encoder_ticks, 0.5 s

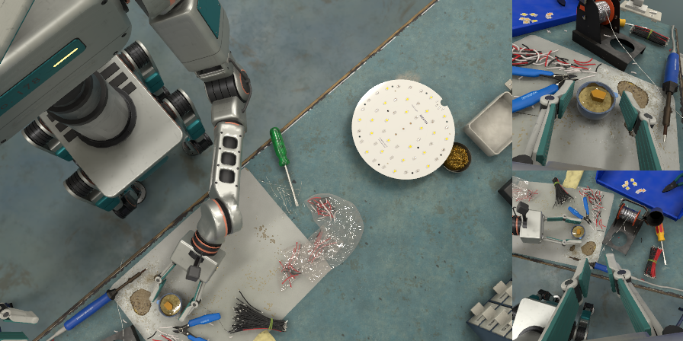R joints 110 74 -64 140 -116 105 11, 457 -285 299, 49 22 -85, 41 -91 0, 25. L joints 39 5 -40 93 -143 67 -52, 589 -137 26, 25 -85 -46, -96 -28 0, 70. Torso joints 204. Camera 600 119 1039, -11 10 -99, 66 76 0
3304,2890,1316,3641,730,3246,2176,25,2488,2104,1595,3110,415,2813,1461,70,204

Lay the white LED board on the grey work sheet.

3304,2891,1317,3642,731,3246,2176,25,2489,2133,1603,3160,416,2841,1479,50,204
